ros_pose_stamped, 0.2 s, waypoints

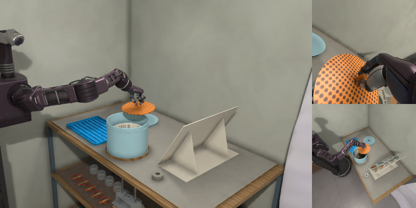R 586 -320 262, 17 -5 -98, 95 -27 18, 8, tips 13 27 104, 20 47 105, 5 48 105, -9 36 47, -18 35 43. Base. Camera -402 -1546 835, 63 70 -34, 75 -66 4
pose: {position: {x: 0.5856, y: -0.3197, z: 0.2616}, orientation: {x: 0.796, y: 0.598, z: 0.053, w: 0.072}}
gripper: {position: 0.0082}
thumb: {thumb_x: 0.0134, thumb_y: 0.0267, thumb_z: 0.1043}
index: {index_x: 0.0197, index_y: 0.0467, index_z: 0.1054}
middle: {middle_x: 0.0052, middle_y: 0.0483, middle_z: 0.1048}
ring: {ring_x: -0.0085, ring_y: 0.0364, ring_z: 0.0472}
little: {little_x: -0.0182, little_y: 0.0347, little_z: 0.0432}
base: {forward: 0.0000, left: 0.0000, turn_left: 0.000}

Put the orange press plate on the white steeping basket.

pose: {position: {x: 0.5444, y: -0.3492, z: 0.2528}, orientation: {x: 0.804, y: 0.588, z: 0.051, w: 0.073}}
gripper: {position: 0.0000}
thumb: {thumb_x: 0.0147, thumb_y: 0.0430, thumb_z: 0.0984}
index: {index_x: 0.0181, index_y: 0.0394, index_z: 0.1024}
middle: {middle_x: 0.0047, middle_y: 0.0394, middle_z: 0.1007}
ring: {ring_x: -0.0087, ring_y: 0.0362, ring_z: 0.0468}
little: {little_x: -0.0177, little_y: 0.0340, little_z: 0.0438}
base: {forward: -0.0002, left: 0.0000, turn_left: -0.001}
